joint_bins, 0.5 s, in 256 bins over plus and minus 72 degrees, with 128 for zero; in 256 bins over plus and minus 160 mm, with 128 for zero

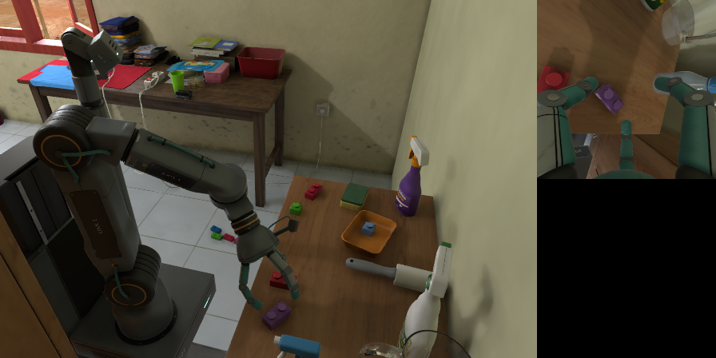R joints -19 -11 133 -64 50 133, 432 -8 83, 56 -36 -75, -15 -93 33, 89, tips 0 -53 147, 46 26 147, -46 26 147. Torso joints 296. Camera 552 -533 770, -21 78 -59, 96 26 0

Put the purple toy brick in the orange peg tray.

135 133 138 114 111 152 161 128 128 128 128 128 128 128 128 128 128
